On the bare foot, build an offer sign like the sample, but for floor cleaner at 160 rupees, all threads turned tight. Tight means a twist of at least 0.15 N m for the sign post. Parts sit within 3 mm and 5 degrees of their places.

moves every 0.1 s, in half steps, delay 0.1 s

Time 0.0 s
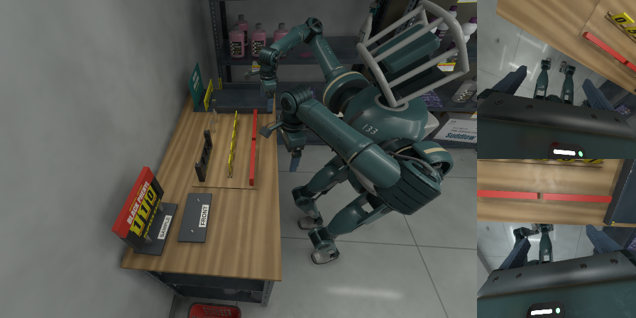C550 R523655464499600500481499598110e575600519 L531637366500600500480499598110e577595307

hold
R500496500 L500496500
R500484500e500484500 L500484500e500484500
R500466500e500466500 L500466500e500466500
R500452500e500454500 L500452500e500454500
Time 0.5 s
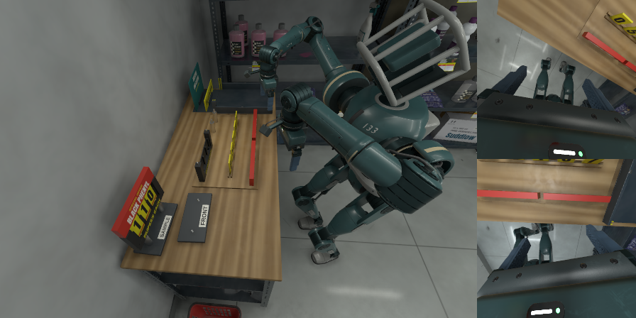C550 R523652464499600500481499598110e575599519 L531635366500600500480499598110e577594308

R500446500e502452498 L500446500e500452502
R500452500e502456500 L500452500e500456502
R500456500e500458500 L500456500e500458500
R500460500e500458500 L500460500e500458500
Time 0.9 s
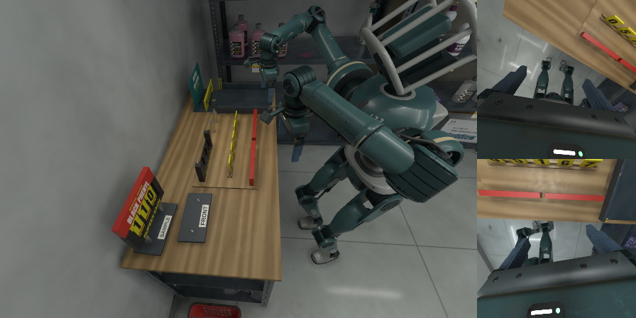C550 R523641464499600500481499598110e576589518 L532624366500600500480500598110e577584308

R500458500e500458500 L500458500e500458500
R500460500e500460500 L500460500e500458500
R500466500e498460502 L500464500e500460498
R500478500e498468502 L500478500e498468496
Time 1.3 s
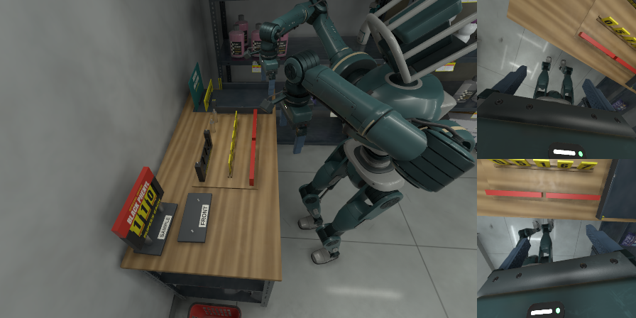C550 R523633464499600500481499598110e576580518 L532615366500600500480499598110e577575308

hold
L500500500
hold
hold
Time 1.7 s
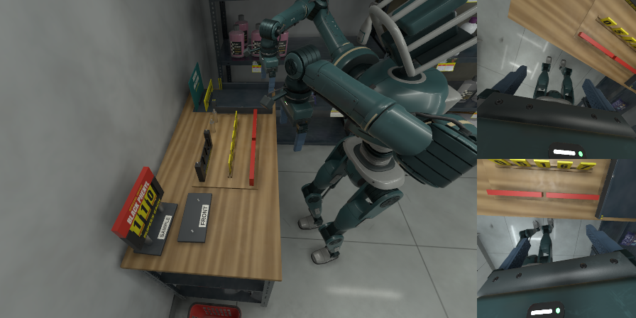C550 R523631464499600500481499598110e575576519 L531614366500600500480500598110e577572307

hold
B500500503
B500501514
B501503532
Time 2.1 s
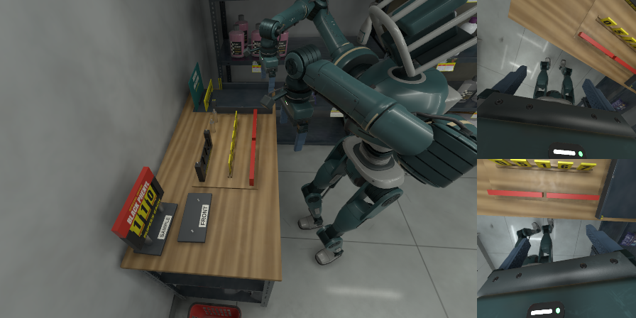C550 R523631464499600500480499598110e575576519 L532613365500600500480500598110e577572307

B501505549
B501507560
B501507563
B501506559
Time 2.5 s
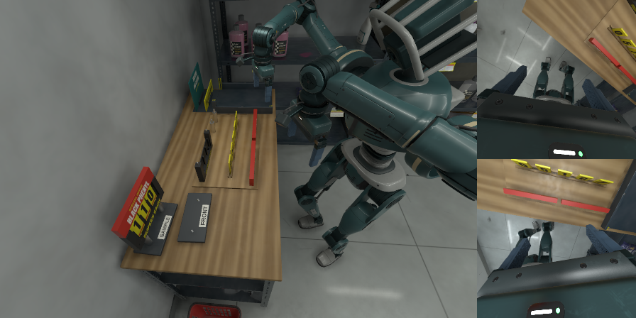C550 R516631445499600500466499594110e561576509 L539613349500600500465500594110e590571300

B501505549
B501503534
B500501516
B500500504
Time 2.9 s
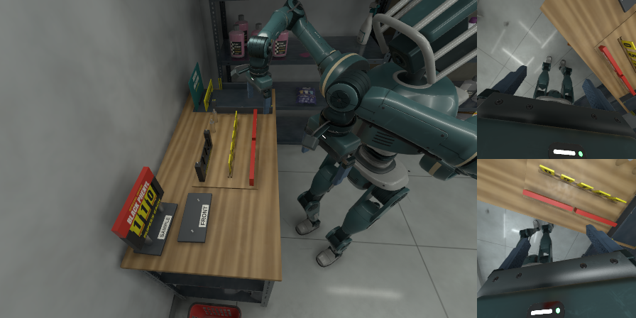C550 R512631428499600500454499589110e547576495 L547613336499600501453499588110e606572293

B500500501
B500500503
B500501505
B500501507
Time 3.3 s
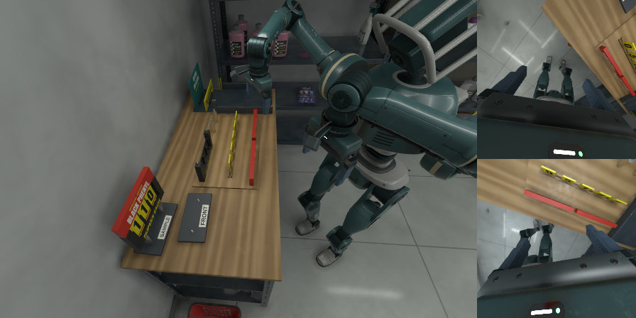C550 R511631428499600500453499588110e545576495 L547613335500600500453499588110e607571293

B500501509
B500501511
B500501512
B501501513
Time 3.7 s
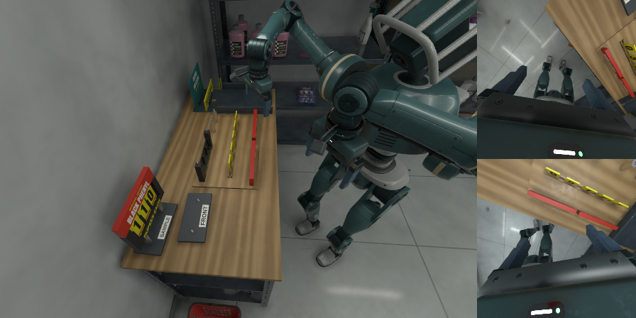C550 R511631424499600500451499587110e543576492 L550613333500600500450500587110e610571292

B501502514
B500502516
B500502516
B500501517
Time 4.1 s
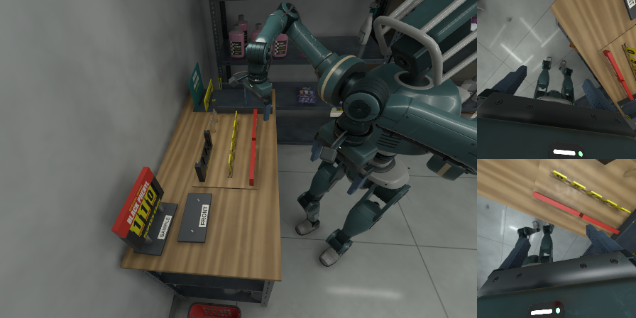C550 R510631418499600500447499585110e540576488 L553613329500600500447499585110e615571290

B500501517
B500502518
B501502518
B501502518
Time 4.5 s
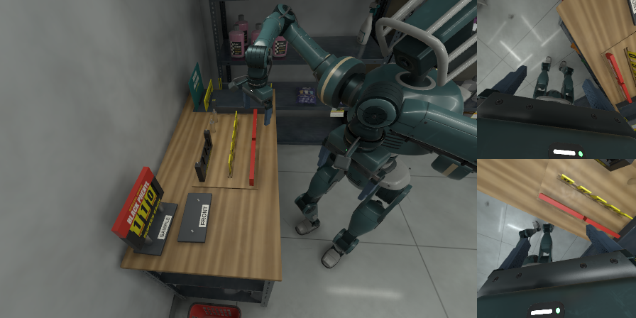C550 R510631411499600500443499582110e536576482 L557613324500600500442500582110e621571289

B501502518
B500502517
B500501517
B500501516
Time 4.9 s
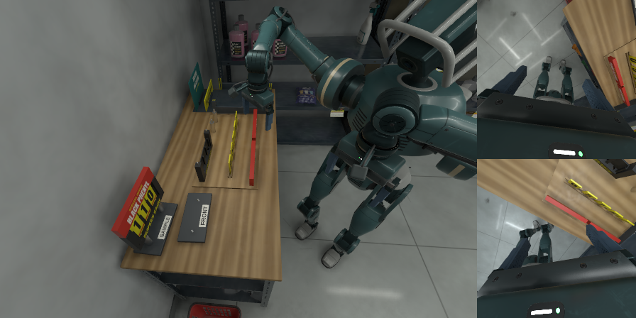C550 R510631404499600500439499579110e532576476 L561613320500600500438499579110e627571288

B500502515
B500502514
B501501514
B501501512
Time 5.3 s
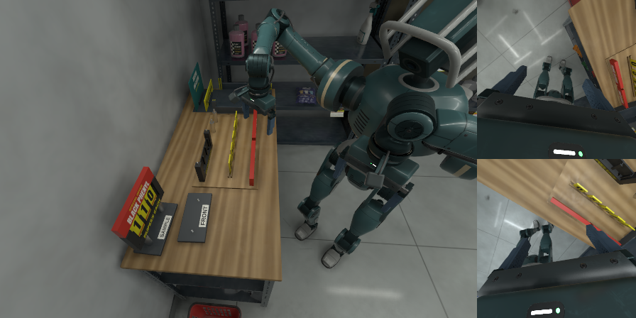C550 R510631398499600500435499576110e529576471 L565613316499600500435499576110e633571288

B500501511
B500501509
B500501508
B500501506
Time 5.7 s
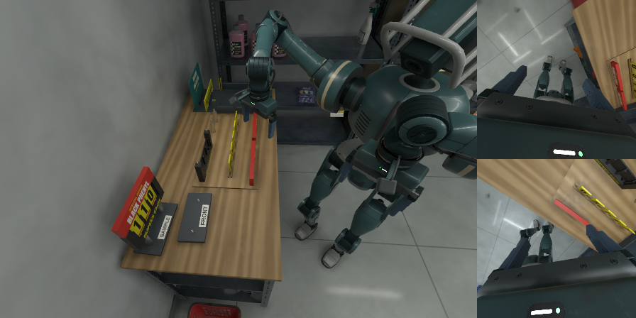C550 R510631394499600500433499574110e526576468 L568613314499600500432499574110e637571287

B500500504
B500500503
hold
hold
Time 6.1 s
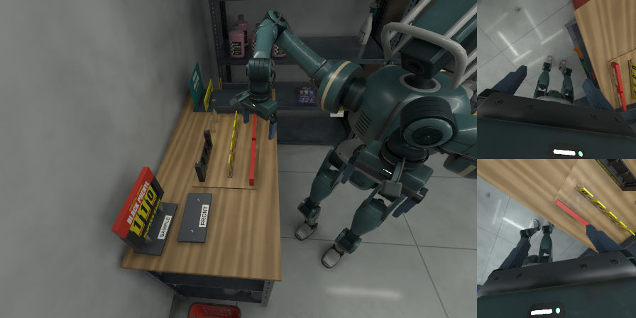C550 R510631392499600500432499573110e525576466 L569613313500600500431500573110e638571287

hold
B500500501
B500500502
B500500503
B500501504
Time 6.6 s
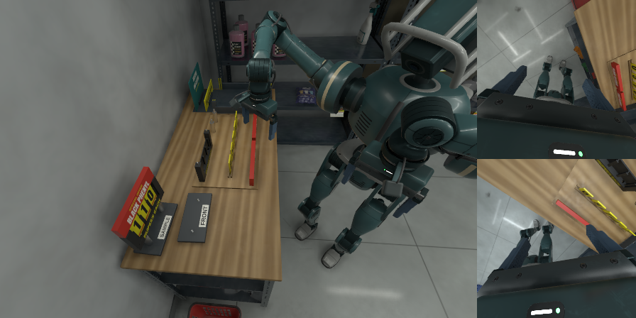C550 R510631392499600500432499573110e525576466 L569613313500600500431500573110e639571287

B500501504
B500501504
B500500505
B501500506
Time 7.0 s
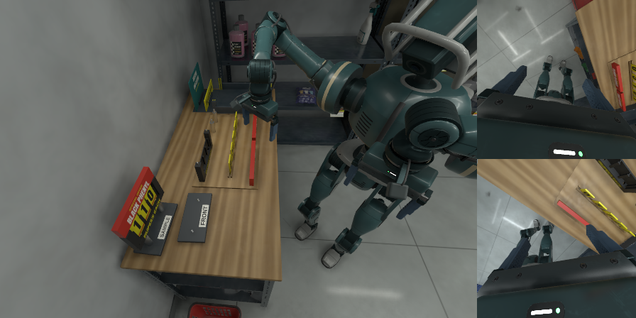C550 R511631390499600500431499572110e525576464 L571613312499600500430499572110e640571287

B501500506
B500501506
B500501507
B500501508
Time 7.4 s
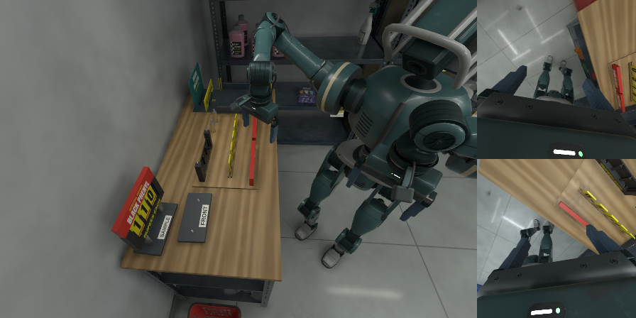C550 R510631388499600500430499571110e523576462 L572613310500600500429500571110e642571287

B500501508
B500501508
B500501508
B500501508
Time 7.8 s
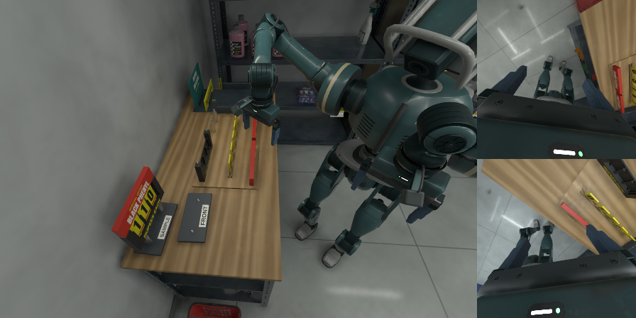C550 R511631385499600500428499569110e522576459 L574613309499600500427500569110e645571287

B500501508
B500500509
B500500509
B501501509
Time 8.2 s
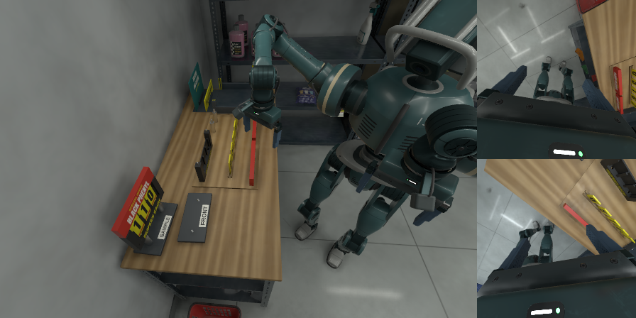C550 R512631382499600500426499567110e521576456 L577613307499600500426499567110e648571287

B501501509
B500501509
B500501509
B500501509
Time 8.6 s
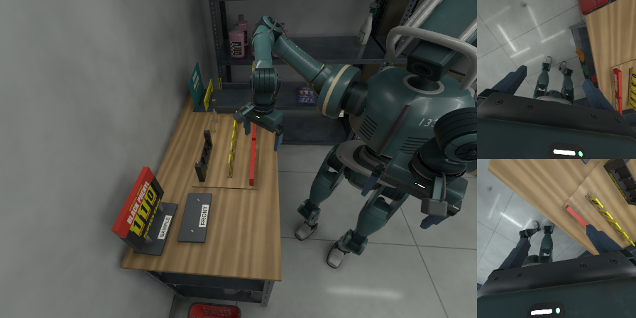C550 R512631378499600500424499565110e520576453 L579613305499600500424499565110e651571287

B500501509
B500501509
B500501509
B500501508
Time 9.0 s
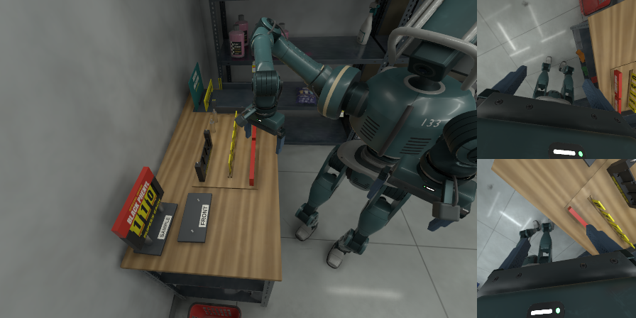C550 R513631375499600500423499563110e518576449 L582613304499600500422499563110e654571288

B500501508
B500501508
B501500507
B501500507
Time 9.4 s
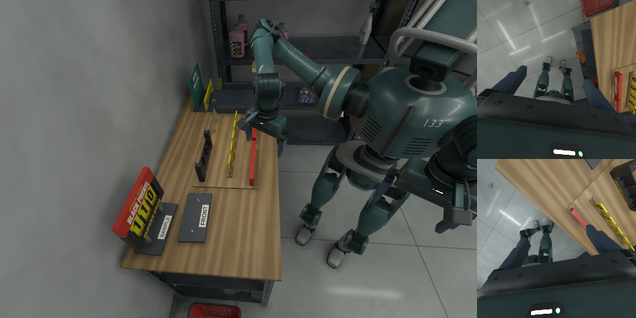C550 R514631371499600500421499561110e517576446 L585613302499600500421499561110e657571288

B500501506
B500501506
B500501505
B500500505
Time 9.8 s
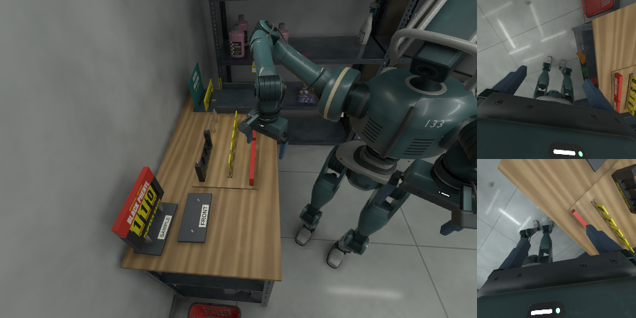C550 R515631369499600500420499560110e517576444 L587613301499600500420499559110e659571288

B500500505
B500500504
B500501503
B500501503
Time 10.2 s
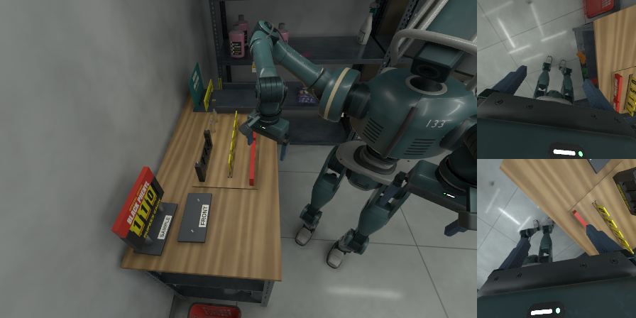C550 R515631367499600500419499559110e516576442 L588613301499600500419500558110e661571289

hold
B500500502
hold
B500500502
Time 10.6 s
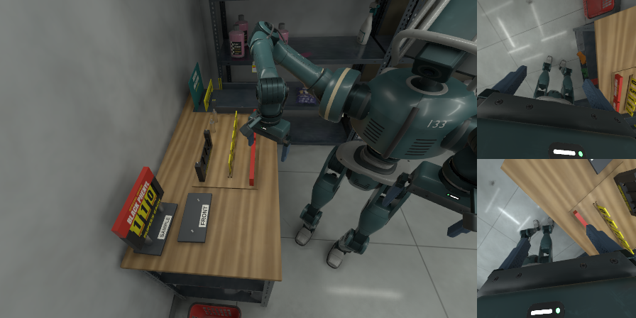C550 R515631366499600500419499558110e516576441 L589613300499600500418499558110e662571289

B500501512
B501503528
B501504538
B501503536
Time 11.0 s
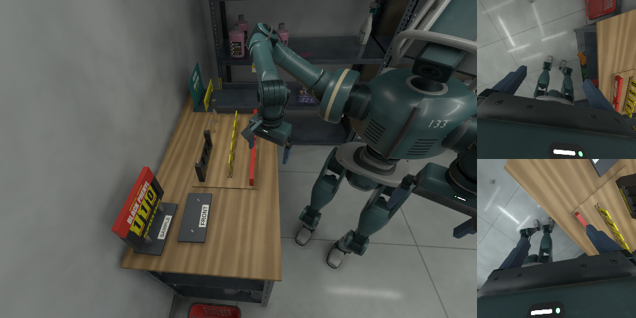C550 R517631362499600499417500555110e514576437 L592613298500600500416500555110e666571289

B500502521
B500500506
B501497499
B503494499
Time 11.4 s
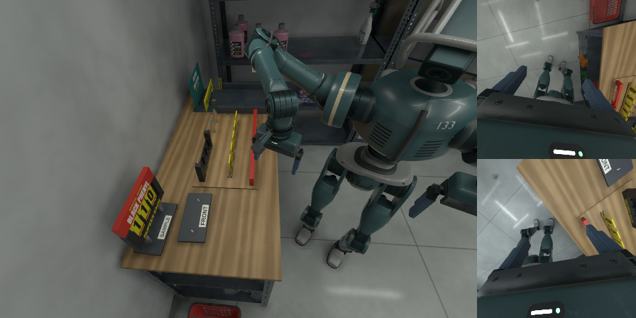C550 R520631353499600500413499549110e513576427 L600613295499600500413499549110e674571291

B504492500
B504492500
B503493500
B502495500
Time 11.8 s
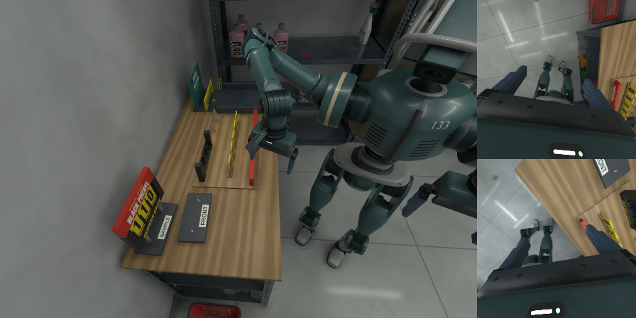C550 R517631353499600500413499549110e509576428 L597613295499600500413500549110e671571292

hold
B501499500
hold
B501499500
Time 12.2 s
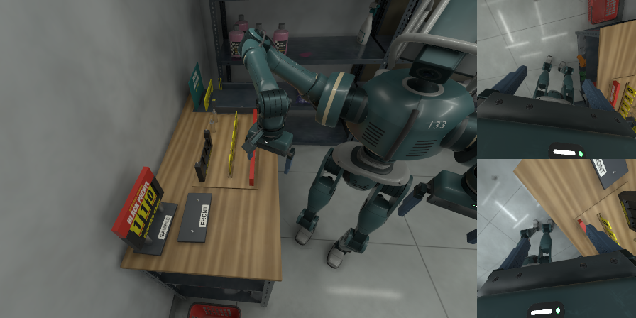C550 R515631353499600500413499549110e508576428 L595613295499600500413500549110e669571292

B500498500
B501497500
B501497500
B502497500
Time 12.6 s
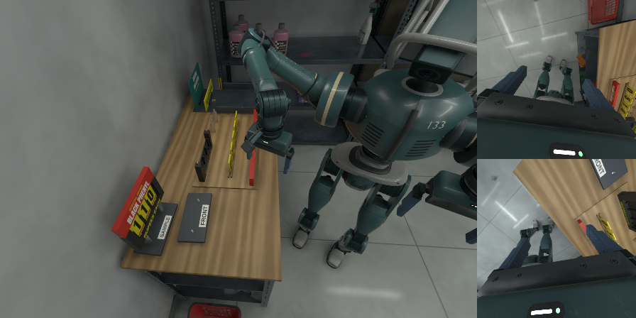C550 R515631354499600500413499549110e507576428 L595613295499600500413499549110e668571292

B502496500
B502495500
B502495500
B502496500
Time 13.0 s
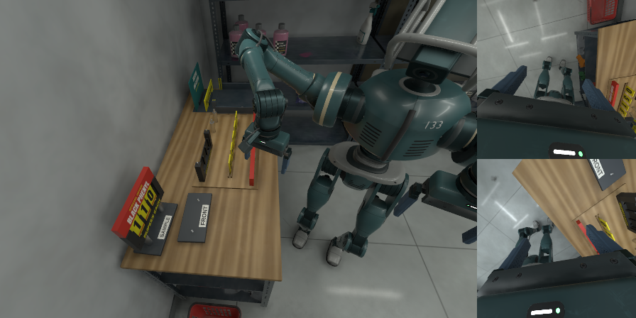C550 R513631354499600500413499549110e505576428 L593613295499600500413499549110e666571292

B502496500
B502495500
B502495500
B502495500
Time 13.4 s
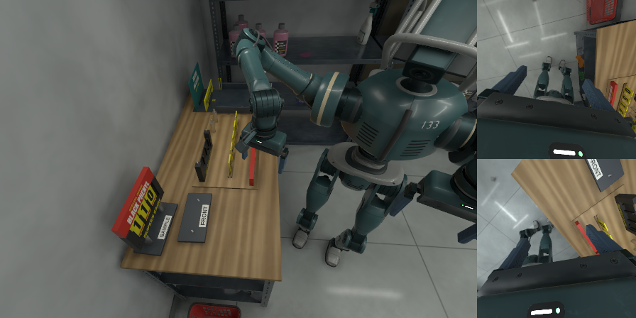C550 R511631354499600500413499549110e503576429 L591613296499600500413499549110e664571292

B502496500
B502496500
B502496500
B502496500
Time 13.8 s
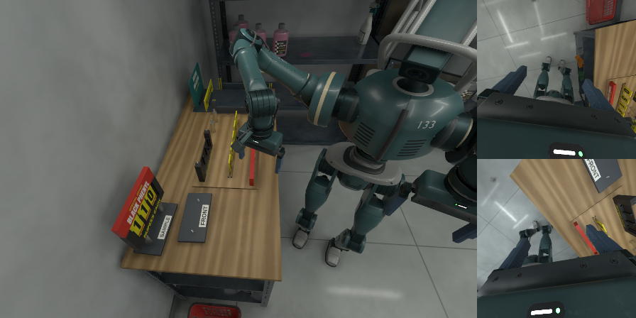C550 R508631354499600500413499549110e501576429 L589613296499600500413499549110e662571292

B502497500
B501498500
B501498500
hold
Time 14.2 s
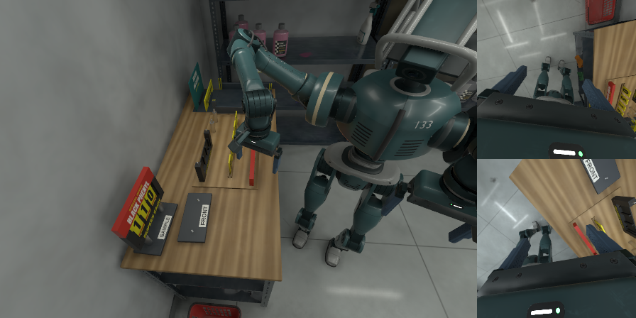C550 R507631354499600500413499549110e499576429 L587613296500600500413500549110e661571292

hold
hold
hold
hold
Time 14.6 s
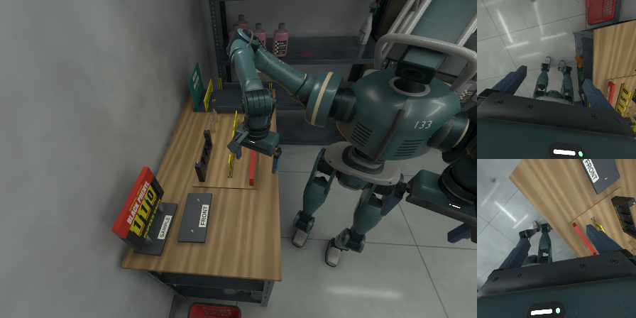C550 R506631354499600500413499549110e499576429 L587613296499600500413500549110e660571292

hold
E498500
E482497
E452493
E418488
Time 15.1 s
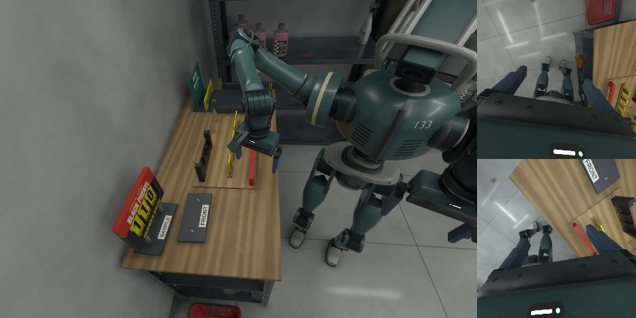C550 R507631354499600500413499549110e499576429 L587613296499600500413500549110e660571292

E391484
E380482
E387483
E412487
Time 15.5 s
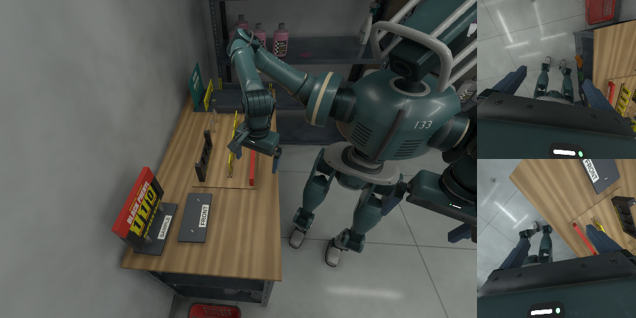C550 R507631354499600500413499549110e499576429 L587613296499600500413500549110e660571292

hold
hold
hold
hold
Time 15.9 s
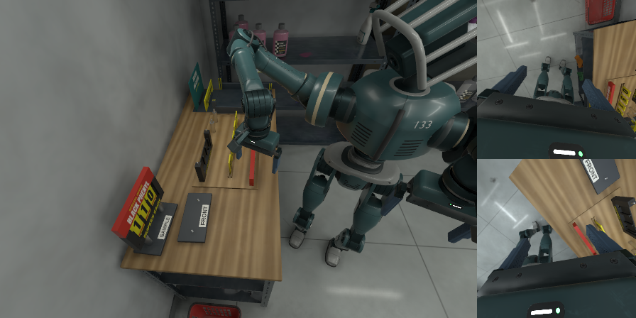C550 R507631354499600500413499549110e499576429 L587613296499600500413500549110e660571292

hold
hold
hold
R504454522492532501496
R509408547484564502493
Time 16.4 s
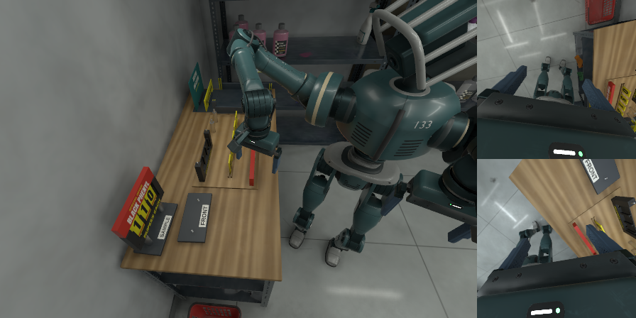C550 R507630354499600499414499551110e499576429 L587613296499600500413499549110e660571292

R522390562478578498500
R532396567475578492496
R540406566473574483500
R550414567472566477496
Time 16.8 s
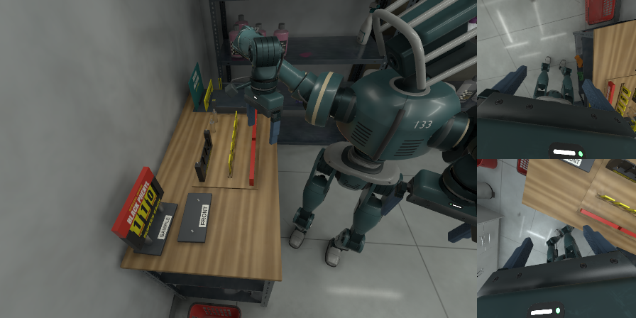C550 R512608368497598482455515588099e503579445 L587613296499600500413499549110e660571292

R562422570469560469500
R571426571467552465497
R578434570468542461500
R584442570470532459497
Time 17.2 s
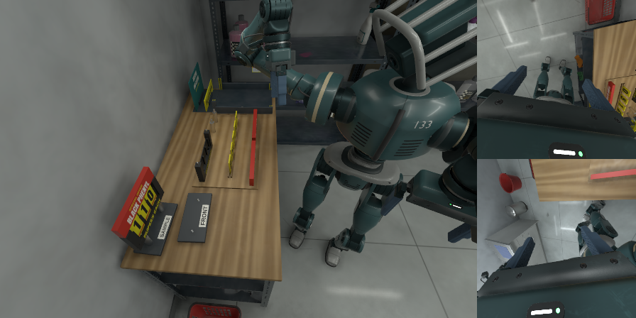C550 R525591382507591458499542591092e504592456 L587613296499600500413499549110e660572292

R591448577472520457500
R596452584474508457496
R598460590478498462500
R597470598481490466496
